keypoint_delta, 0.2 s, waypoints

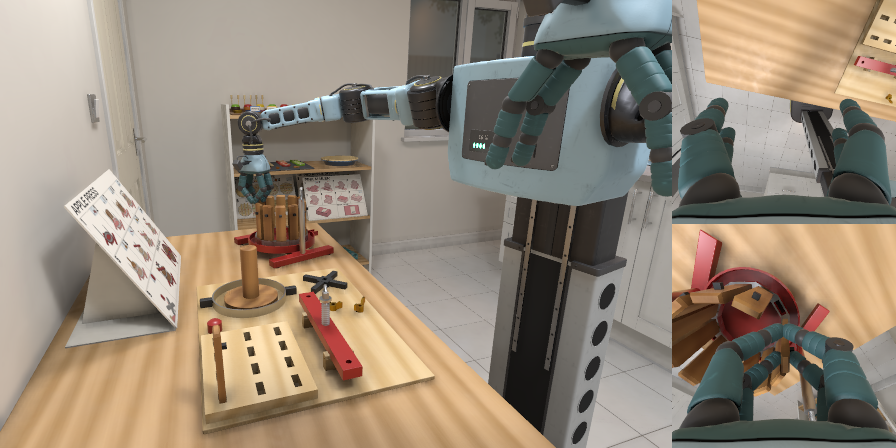R -236 277 1201, 2 100 0, -92 2 40, 0, tips 19 -6 128, 19 5 128, -19 12 131, -19 -9 131. L 194 45 326, 0 100 0, -51 0 86, 112, tips 19 66 131, 19 -66 131, -19 -66 131, -19 66 131. Base. Camera 1212, 0 28 96, 100 0 0

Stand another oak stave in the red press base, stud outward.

R501507500t500498502i500503501m500493498r500506498 L500500500500500500500500500 B500500500
